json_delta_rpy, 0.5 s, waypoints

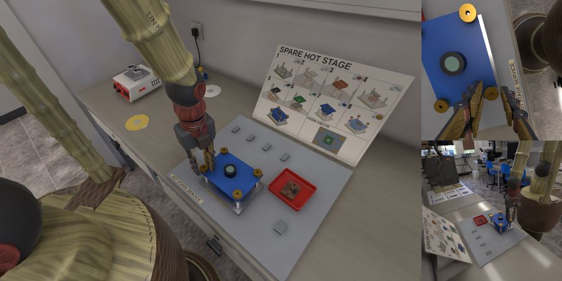R 168 337 111, 0 0 -100, -68 -73 0, 31. Base. Camera 335 0 615, -25 64 -73, 96 25 -10

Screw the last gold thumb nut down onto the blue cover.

{"arm": {"position": {"x": 0.5, "y": -0.4, "z": -0.7}, "rotation": {"roll": 0.0, "pitch": 0.1, "yaw": 63.6}}, "base": {"forward": 0.1, "left": -0.1, "turn_left": 0.0}}
